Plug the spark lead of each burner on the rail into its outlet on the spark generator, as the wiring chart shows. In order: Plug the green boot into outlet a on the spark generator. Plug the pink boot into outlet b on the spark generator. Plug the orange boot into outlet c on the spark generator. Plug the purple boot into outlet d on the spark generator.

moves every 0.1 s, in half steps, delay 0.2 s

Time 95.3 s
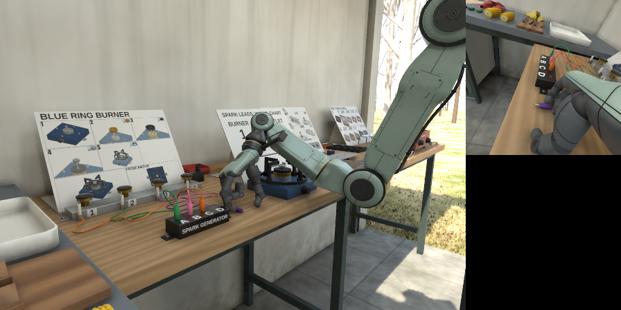C509 R508570448518594471414500448037t521518639i520597641m508552589r487549580e586553440

hold
hold
hold
R499506499t500504494i501497494
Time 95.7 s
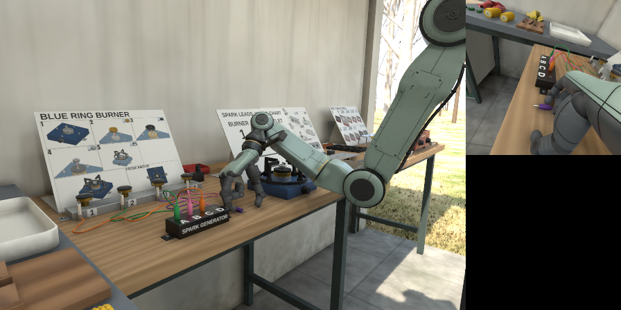C509 R508570447518594471414500448040t520515640i520596641m508552589r487549580e586552440

R496506496t502508489i502494489
R493508496t502511490i502492491
R491506495500500500500t502510495i502491496
R491506495t501509498i502490499
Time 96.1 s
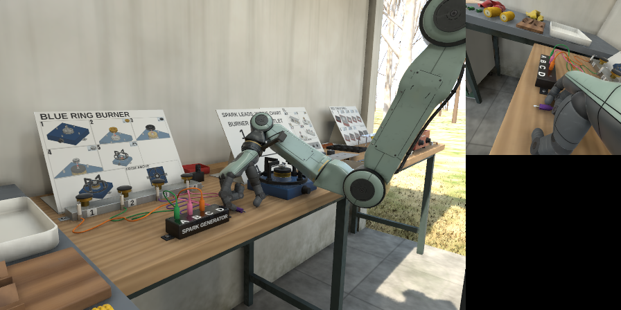C509 R507571447518594471414500448033t520520634i521592635m508552589r487549580e586553439

R491506498499498499500i500495500
R491504498494498497500t500504500i500495500
R491502498493498496500t500501500
R491502498493496496500i500498500
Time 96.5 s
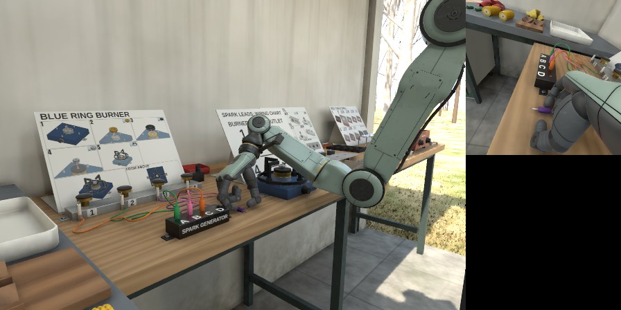C509 R505572446519594470415500448016t522531629i523581630m508552589r487549580e585552440

R491502498494496497500t500498500
R491502498496496496500t500501499i500497499m500500499r500500499
R491504498494496495500t500501500i500499500m500500501r500499500
R491506498493498496500t500501500m500500501
